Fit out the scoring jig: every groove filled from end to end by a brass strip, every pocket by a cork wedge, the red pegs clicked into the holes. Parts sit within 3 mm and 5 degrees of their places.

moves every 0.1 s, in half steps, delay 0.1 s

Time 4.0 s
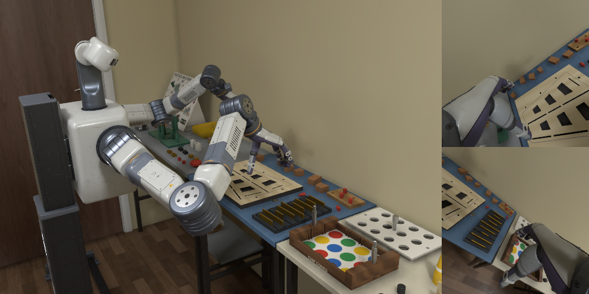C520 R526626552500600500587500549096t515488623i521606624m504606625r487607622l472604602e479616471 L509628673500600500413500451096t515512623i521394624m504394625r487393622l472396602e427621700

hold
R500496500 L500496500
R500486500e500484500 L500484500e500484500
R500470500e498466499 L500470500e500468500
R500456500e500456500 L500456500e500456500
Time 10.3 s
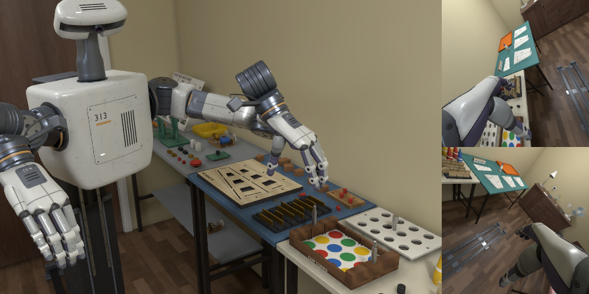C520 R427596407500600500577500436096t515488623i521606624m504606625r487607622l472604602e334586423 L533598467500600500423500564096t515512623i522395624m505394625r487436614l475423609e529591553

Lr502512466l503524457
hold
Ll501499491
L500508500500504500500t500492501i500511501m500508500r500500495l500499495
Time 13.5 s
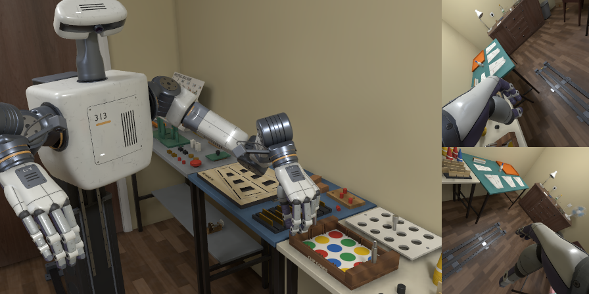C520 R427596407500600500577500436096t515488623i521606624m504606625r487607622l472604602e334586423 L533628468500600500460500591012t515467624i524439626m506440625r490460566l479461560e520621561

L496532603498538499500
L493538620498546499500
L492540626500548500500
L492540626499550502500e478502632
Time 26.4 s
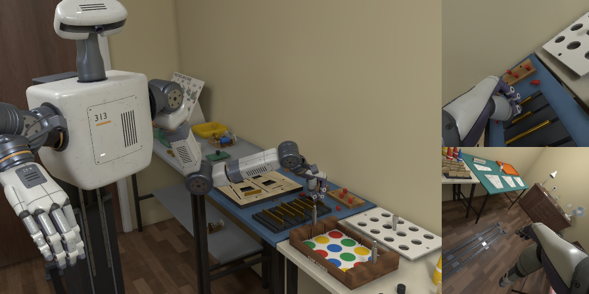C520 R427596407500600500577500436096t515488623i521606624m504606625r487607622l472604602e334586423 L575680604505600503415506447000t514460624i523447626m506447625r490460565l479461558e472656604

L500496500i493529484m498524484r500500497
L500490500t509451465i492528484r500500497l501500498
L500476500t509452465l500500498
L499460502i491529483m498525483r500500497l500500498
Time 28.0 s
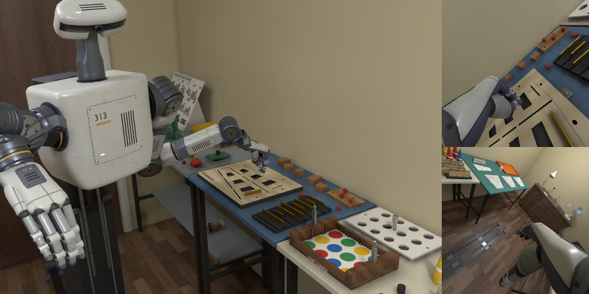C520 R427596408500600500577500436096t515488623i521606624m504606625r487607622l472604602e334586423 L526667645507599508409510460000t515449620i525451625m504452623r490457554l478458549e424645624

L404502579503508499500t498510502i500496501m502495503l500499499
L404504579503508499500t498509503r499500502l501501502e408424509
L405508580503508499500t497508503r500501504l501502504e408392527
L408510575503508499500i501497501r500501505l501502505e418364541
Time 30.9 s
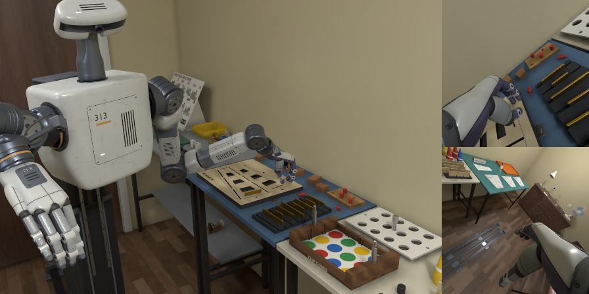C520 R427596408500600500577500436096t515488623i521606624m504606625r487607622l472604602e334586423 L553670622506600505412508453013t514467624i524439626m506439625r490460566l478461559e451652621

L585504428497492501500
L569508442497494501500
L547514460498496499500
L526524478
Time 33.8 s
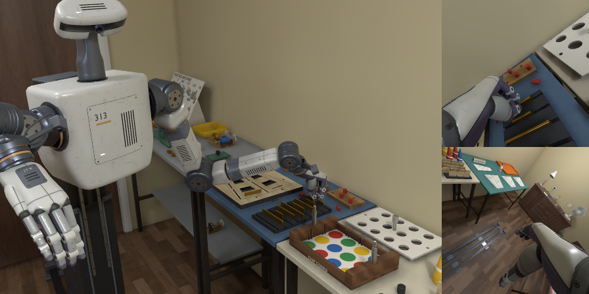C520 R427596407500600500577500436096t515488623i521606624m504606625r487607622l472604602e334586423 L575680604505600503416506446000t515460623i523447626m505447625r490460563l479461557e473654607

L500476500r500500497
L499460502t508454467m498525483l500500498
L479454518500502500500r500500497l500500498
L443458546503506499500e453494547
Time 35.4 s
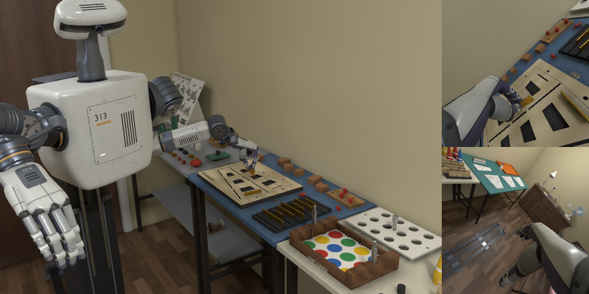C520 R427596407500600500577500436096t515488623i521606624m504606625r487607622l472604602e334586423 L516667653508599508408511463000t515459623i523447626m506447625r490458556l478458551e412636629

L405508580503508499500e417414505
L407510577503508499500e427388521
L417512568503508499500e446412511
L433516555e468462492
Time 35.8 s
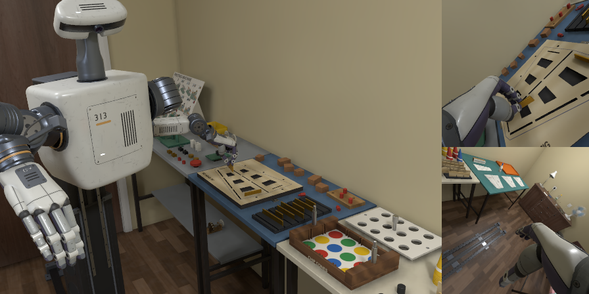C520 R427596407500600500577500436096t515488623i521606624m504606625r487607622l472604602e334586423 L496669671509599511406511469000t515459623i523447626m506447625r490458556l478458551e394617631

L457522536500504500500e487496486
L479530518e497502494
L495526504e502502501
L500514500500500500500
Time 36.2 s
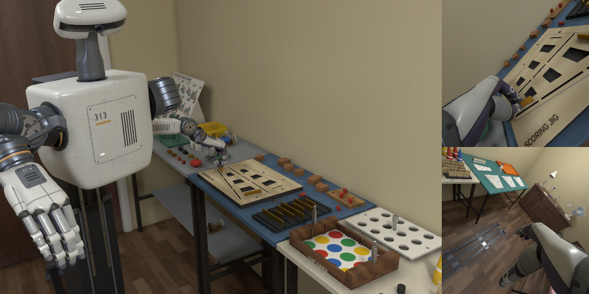C520 R427596407500600500577500436096t515488623i521606624m504606625r487607622l472604602e334586423 L488674677509599511405512472000t515459623i523447626m506447625r490458556l478458551e390612629

hold
hold
hold
L499506497501500498500
L499510497
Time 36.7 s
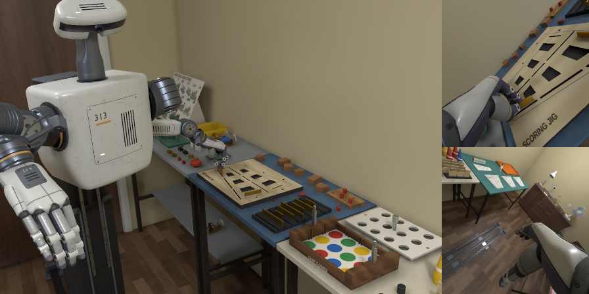C520 R427596407500600500577500436096t515488623i521606624m504606625r487607622l472604602e334586423 L488675677509599511405512472000t515459623i523447626m506447625r490458556l478458551e390612630

L498512499501502498500t508455468i492529483r500499499e499498502
L500510500e500494504
L502508496e501498503
L501506494498500499500
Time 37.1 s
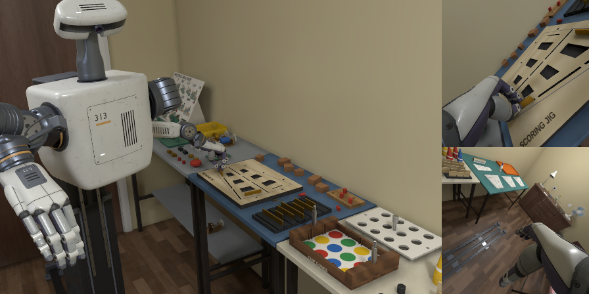C520 R427596407500600500577500436096t515488623i521606624m504606625r487607622l472604602e334586423 L488677677511599511405514472000t516459623i524448626m506447625r490457556l478458551e390612629

L501506498496500498500
L499508502492500498500
L499510502490500497500
L499510502490500497500
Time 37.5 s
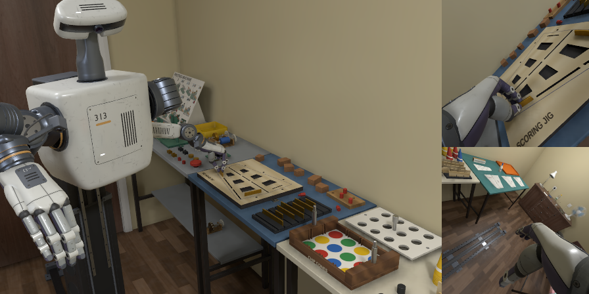C520 R427596407500600500577500436096t515488623i521606624m504606625r487607622l472604602e334586423 L488679677512599507405514472000t516459623i524448626m506447625r490457556l478458551e390612630

L499508502
hold
hold
Lt505464479i494522488m498519488
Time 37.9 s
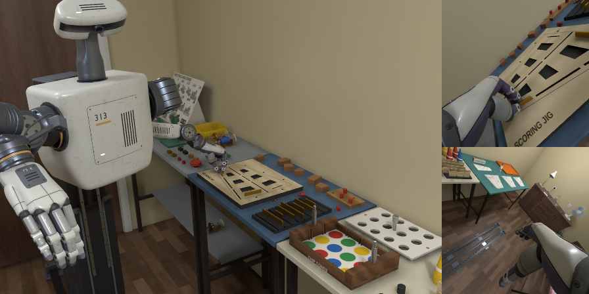C520 R427596407500600500577500436096t515488623i521606624m504606625r487607622l472604602e334586423 L488680677513599504405514471000t516459623i524448626m506447625r490457556l478458551e391612631

Lt501486495i498508497m499507497
Lt500501500i500499500m500499500
Lt500503500i500497500m500497500
Lt500504500i500495500m500495500
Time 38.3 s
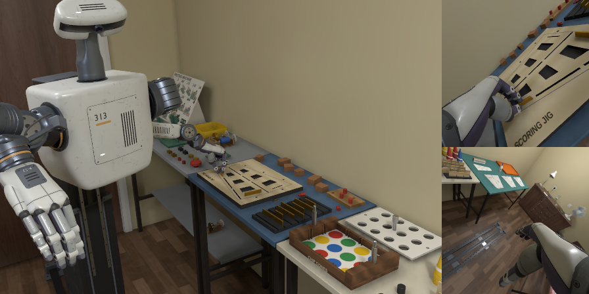C520 R427596407500600500577500436096t515488623i521606624m504606625r487607622l472604602e334586423 L488680677513599504405514471000t515461624i524446626m506446626r490457556l478458551e391612631

Lt500506500i500492499m500493499r500502504l500501502
Lt500507501m500495500l500502505
Lt500508501i500497500r500502507l500501504
Lt500507501
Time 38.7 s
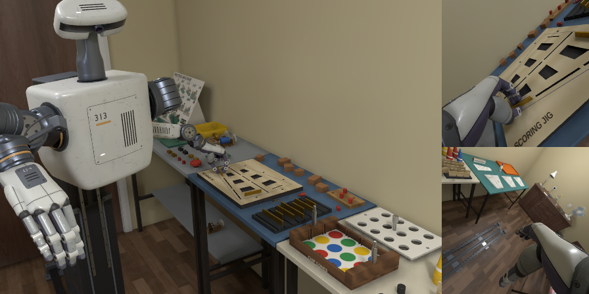C520 R427596407500600500577500436096t515488623i521606624m504606625r487607622l472604602e334586423 L488680677513599504405514471011t515465623i524439625m506439625r490459559l478460554e391612631

L500500500t500507501r500500504l501501503
Lr500500502e500506496
L500494500r500500502l501501503
L501484498r500500502e497502494
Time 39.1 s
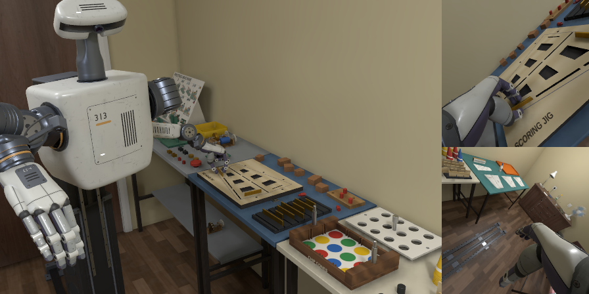C520 R427596407500600500577500436096t515488623i521606624m504606625r487607622l472604602e334586423 L489680677513599504405514471016t515470624i524439626m506439625r490459564l479461558e391612631

L510466490500498500500t500498501l500500502e496500495
L527456476t500496500l500500501
L555460450499496502500t500495500e514506512
L582474426499492502500
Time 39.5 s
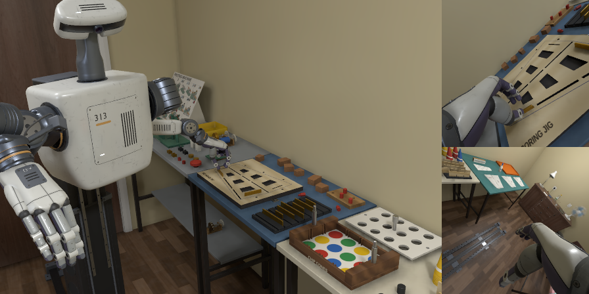C520 R427596407500600500577500436096t515488623i521606624m504606625r487607622l472604602e334586423 L492672673513599504405513470015t515470625i524439626m506439625r490459566l479461560e390612630

L596484414499490502500e555590487
L595488415499490502500e572604481
L595490415499492502500
L596492414501492503500e591568505
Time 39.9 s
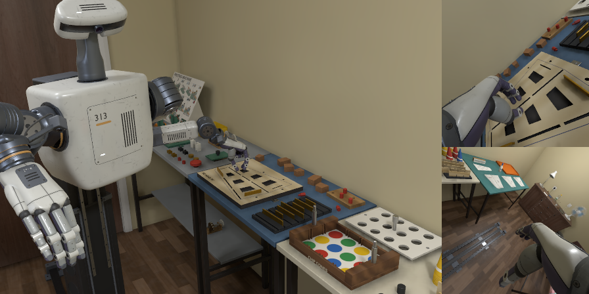C520 R427596407500600500577500436096t515488623i521606624m504606625r487607622l472604602e334586423 L512669655511599504408512464013t515467625i524439626m506439625r490459566l479461560e401627629

L597494412501490503500e602562506
L596496414498490504500e608558503
L594498413498492504500e614548501
L594500413499492502500e620544493
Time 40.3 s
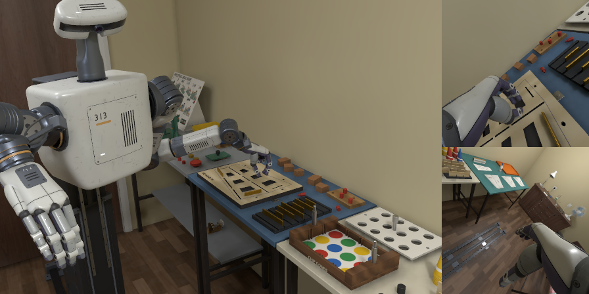C520 R427596407500600500577500436096t515488623i521606624m504606625r487607622l472604602e334586423 L532668636509600504410509457013t515467625i524439626m506439625r490459566l479461560e422641629

L594502413499492502500e622542478
L596504414499492502500e624536466
L595506415499492502500e621526459
L589510417499492502500e610520454
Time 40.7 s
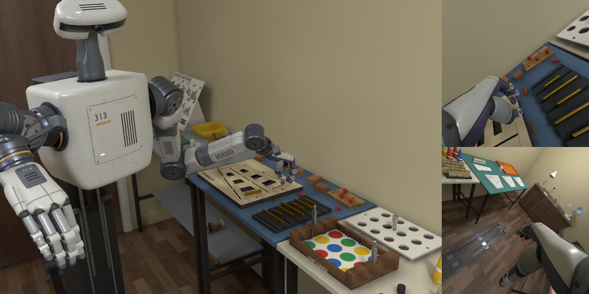C520 R427596407500600500577500436096t515488623i521606624m504606625r487607622l472604602e334586423 L549668619507600504412508452013t515467625i524439626m506439625r490459566l479461560e448650625

L576512428499492502500e591512455
L560516446499494502500
L536524467
L517528482
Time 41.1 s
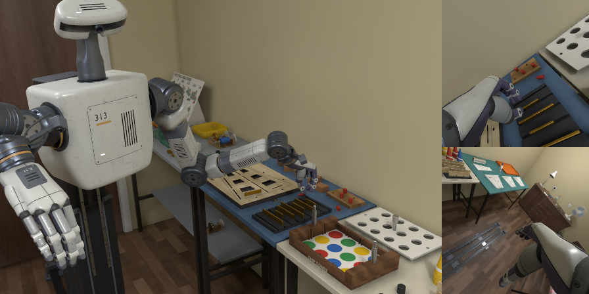C520 R427596407500600500577500436096t515488623i521606624m504606625r487607622l472604602e334586423 L567672603505600504415506447013t515467625i524439626m506439625r490459566l479461560e468653615

L504518493
L501506498
hold
hold
L501508498
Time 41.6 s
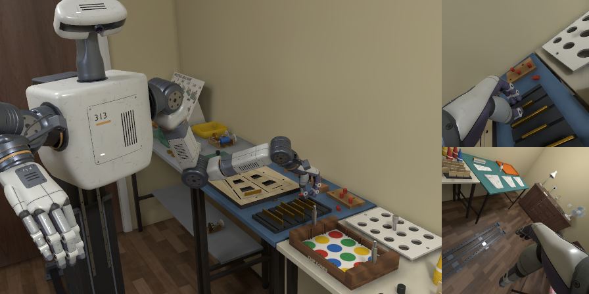C520 R427596407500600500577500436096t515488623i521606624m504606625r487607622l472604602e334586423 L568675602505600504415506447013t515467625i524439626m506439625r490459566l479461560e469653613

L502516496
L503518495
L503518495
L505516496
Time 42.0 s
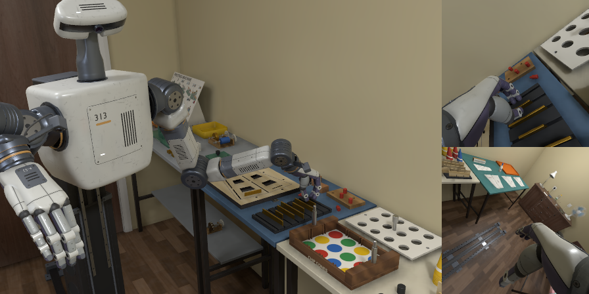C520 R427596407500600500577500436096t515488623i521606624m504606625r487607622l472604602e334586423 L568677601505600503415506447013t515467625i524439626m506439625r490459566l479461560e469654612

L504514497
L501508498
hold
hold
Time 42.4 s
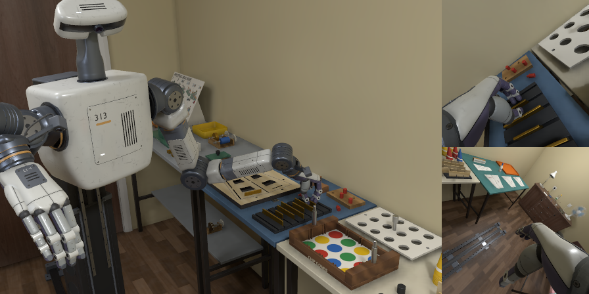C520 R427596407500600500577500436096t515488623i521606624m504606625r487607622l472604602e334586423 L569680600505600504415506447013t515467625i524439626m506439625r490459566l479461560e468654611

Lt500495500i500506500m500505500
hold
Lt500495500i500506500m500505500
Lt500495500i500507500m500505500
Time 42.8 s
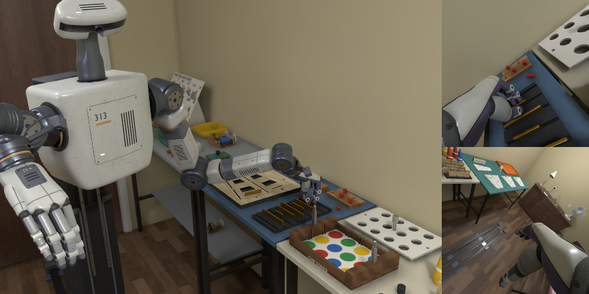C520 R427596407500600500577500436096t515488623i521606624m504606625r487607622l472604602e334586423 L569680600505600503415506447005t515463625i524444626m506443625r490459566l479461560e468654611

Lt500495500m500505500
Lt500499500i499503499m500503500
Lt502478491i496512495m499509495r500500499l500500499
Lt506459476i494519490m498517489r500500497l501500497
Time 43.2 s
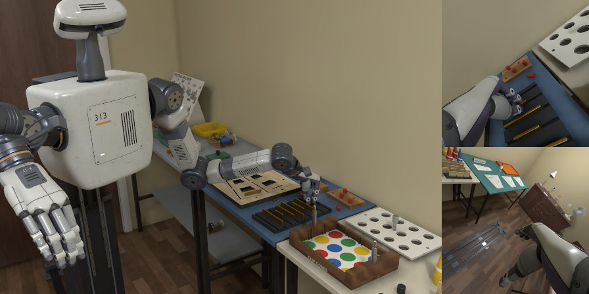C520 R427596407500600500577500436096t515488623i521606624m504606625r487607622l472604602e334586423 L569680600505600504415506447001t515463626i525447626m506446626r490459566l479461560e468654611

Lt509448461i493525484m498522483
Lt509450462i493526484m498522484r500500497
L500496500t509450463i491529483m497525483r500500497l501500497
L500490500t508452465
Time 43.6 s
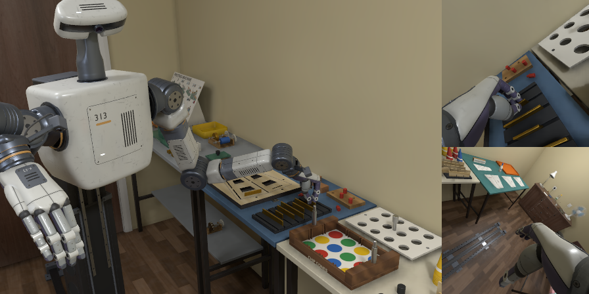C520 R427596407500600500577500436096t515488623i521606624m504606625r487607622l472604602e334586423 L569680600505600503415506447000t515458623i524447626m506446625r490459562l479461557e468654611

L500476500i491531483r500500497
L500462500r500500497l500500498
L493458512500512500500
L478460531502536501500
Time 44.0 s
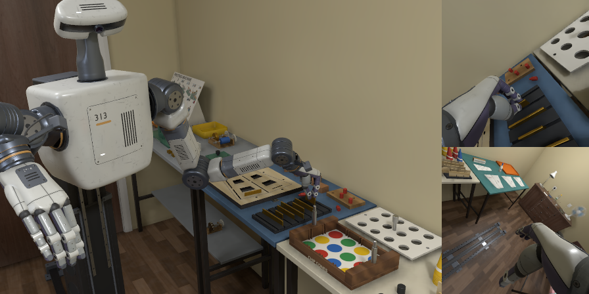C520 R427596407500600500577500436096t515488623i521606624m504606625r487607622l472604602e334586423 L569674600505600503415506448000t515459624i524447626m506446625r491460559l479461554e470654612

L468470546504554500500r499499498l500499499e450464591
L465478551505560498500
L464488553505560498500
L465492551504560497500t509452465r500499499l500499499
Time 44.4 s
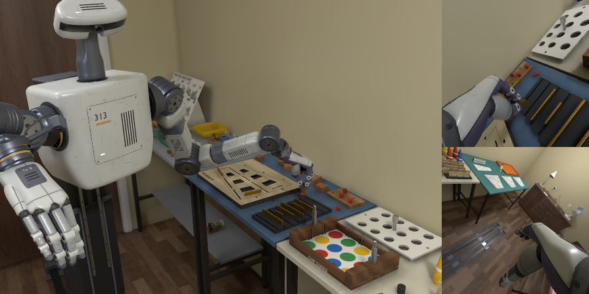C520 R427596408500600500577500436096t515488623i521606624m504606625r487607622l472604602e334586423 L562669610507600505402508484000t515459624i524447626m506446625r490459557l479460552e461647628

L465494551504560497500
L463496550504560497500
L463500550504560497500r500499499l500499499
L464502553502560496500e466436550
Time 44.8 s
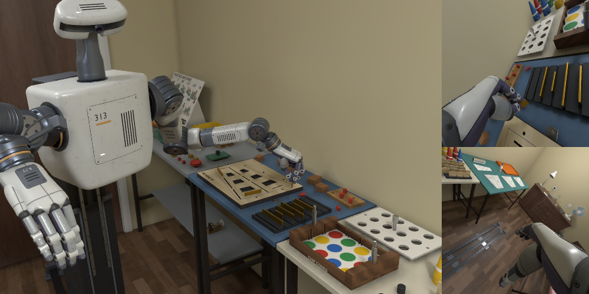C520 R427596407500600500577500436096t515488623i521606624m504606625r487607622l472604602e334586423 L555668621511599504405509528000t515459624i524447626m506446625r490458557l478459551e449634644

L465502551502562496500e475448537
L465506551503560495500e487470520
L467510548503558495500e496504498
L469516544500552496500e506516489
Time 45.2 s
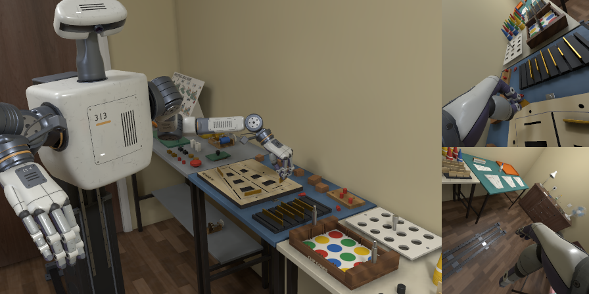C520 R427596407500600500577500436096t515488623i521606624m504606625r487607622l472604602e334586423 L548669633515599501426511567000t515459624i524447626m506446625r490457556l478458551e444623653

L478524531499540497500
L489532517499522497500
L498528504
hold
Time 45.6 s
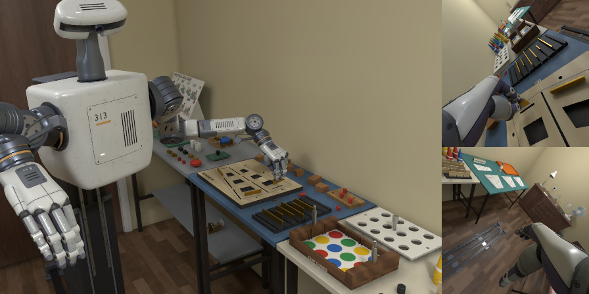C520 R427596408500600500577500436096t515488623i521606624m504606625r487607622l472604602e334586423 L544673638517598496444513582000t515459624i524447626m506446625r490457556l478458551e445626651

L498502499502500501500
L498500499
hold
L500504500499500502500
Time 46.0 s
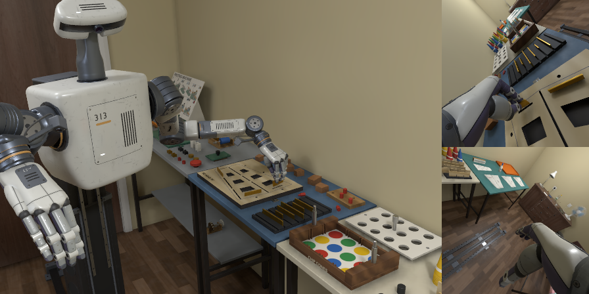C520 R427596407500600500577500436096t515488623i521606624m504606625r487607622l472604602e334586423 L544675638517598497444512582000t515459624i524447626m506446625r490457556l478458551e445626650

L500508500498498504500
L500510500
L500510500
L498510499
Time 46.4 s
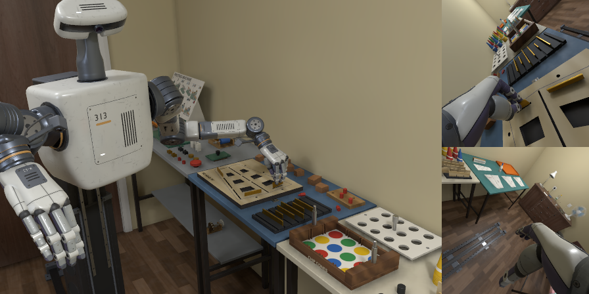C520 R427596407500600500577500436096t515488623i521606624m504606625r487607622l472604602e334586423 L544676638515599496443512582000t515459624i524447626m506446625r490457556l478458551e446626650

L496508498
L496506498496500503500
L500506500493500508500
L504508502491500513500
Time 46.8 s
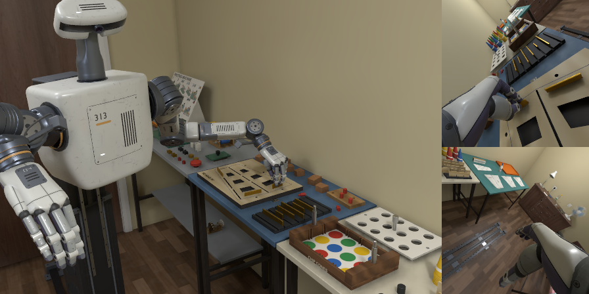C520 R427596407500600500577500436096t515488623i521606624m504606625r487607622l472604602e334586423 L543678638514599495443513581000t515459624i524447626m506446625r490457556l478458551e445627650

L505512503491500513500t509452466i490531482
L504510502492500510500
L502504501497500505500
hold
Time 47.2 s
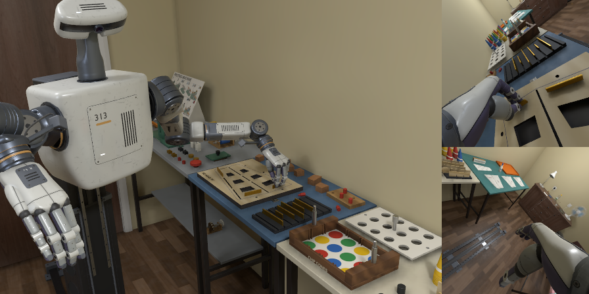C520 R427596407500600500577500436096t515488623i521606624m504606625r487607622l472604602e334586423 L544680638506599489442513580000t515459624i525447626m506447625r490457556l478458551e450627650

hold
hold
Lt504472487i495517493m499514493
L500500500t499500500i500501500m500501500
Lt500502500i500498500m500498500
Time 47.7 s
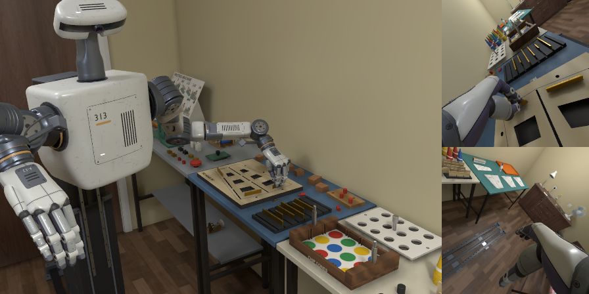C520 R427596407500600500577500436096t515488623i521606624m504606625r487607622l472604602e334586423 L544680638506599489442512581000t516460624i525447626m507446625r490457556l478458551e451626650

L498498499t500503499i500496499m499496499
L500492500t500507499i500491499m500491499r500501502l500501501
L500484500i500488498m499492500r500503503l501502505
L505466491500492500500i499492499m500497501r500502506l500501504
